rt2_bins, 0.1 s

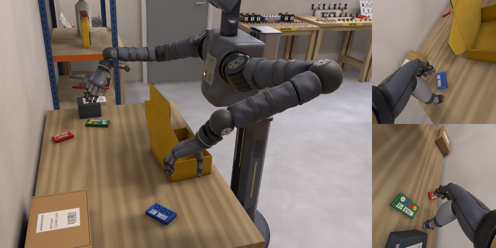R 594 -263 143, 36 -10 -93, 26 97 0, 84, tips 15 -3 125, 21 96 126, 4 96 125, -13 96 121, -27 96 106. L 329 447 168, 0 0 -100, -86 50 0, 70, tips 15 -4 124, 21 -89 125, 4 -89 125, -13 -90 122, -28 -91 108. Base. Camera 567 1313 778, -23 -86 -45, -97 24 4

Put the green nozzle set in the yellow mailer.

0 127 128 113 128 128 128 43 128 127 128 128 128 128 128 128 128 128 128 128 128 127 129 128 128 128 128 128 128 69 128 128 128 128 128 128 128 128 128 128 128 128 128 128 128 128 128 128
